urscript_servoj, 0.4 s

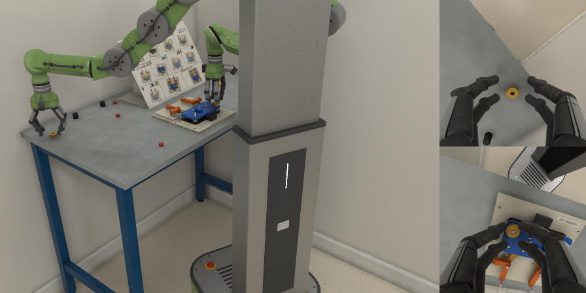R joints -37 -33 60 75 134 128 38, 340 1 71, 0 0 -100, -69 72 0, 17, tips 19 -17 146, 18 17 147, -18 17 147, -18 -17 147. L joints 52 41 -6 56 144 112 -15, 414 627 41, 0 0 -100, 28 96 0, 47, tips 18 32 146, 18 -31 147, -18 -31 146, -18 31 146. Torso joints 830. Base. Camera -1185 742 776, 79 -39 -48, -45 -89 -1
servoj([-0.6477, -0.5739, 1.0543, 1.3096, 2.3467, 2.2369, 0.6551]) # right
rq_move(220) # right
set_thumb([0.019, -0.017, 0.146]) # right
set_index([0.018, 0.017, 0.147]) # right
set_middle([-0.018, 0.017, 0.147]) # right
set_ring([-0.018, -0.017, 0.147]) # right
servoj([0.9105, 0.7146, -0.0990, 0.9814, 2.5085, 1.9471, -0.2560]) # left
rq_move(161) # left
set_thumb([0.018, 0.032, 0.146]) # left
set_index([0.018, -0.031, 0.147]) # left
set_middle([-0.018, -0.031, 0.146]) # left
set_ring([-0.018, 0.031, 0.146]) # left
set_torso([0.830])
set_base([0.000, 0.000, 0.0000])

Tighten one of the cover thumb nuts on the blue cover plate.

servoj([-0.6546, -0.5574, 1.0008, 1.3107, 2.3799, 2.1721, 0.6919]) # right
rq_move(247) # right
set_thumb([0.019, -0.009, 0.146]) # right
set_index([0.018, 0.009, 0.147]) # right
set_middle([-0.018, 0.009, 0.147]) # right
set_ring([-0.018, -0.009, 0.147]) # right
set_thumb([0.018, 0.031, 0.147]) # left
set_index([0.018, -0.032, 0.147]) # left
set_base([0.000, 0.000, 0.0003])
